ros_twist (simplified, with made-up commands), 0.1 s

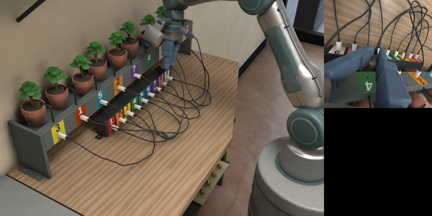R 606 -140 146, -1 30 -95, 4 95 30, 11. Base. Camera -8 1009 886, 39 -71 -58, -87 -49 1

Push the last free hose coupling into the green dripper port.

twist: {linear: {x: 0.064, y: -0.004, z: -0.016}, angular: {x: 0.00, y: 0.00, z: 0.00}}
gripper: {position: 0.000}
cmd_vel: {linear: {x: 0.000, y: 0.000}, angular: {z: 0.00}}
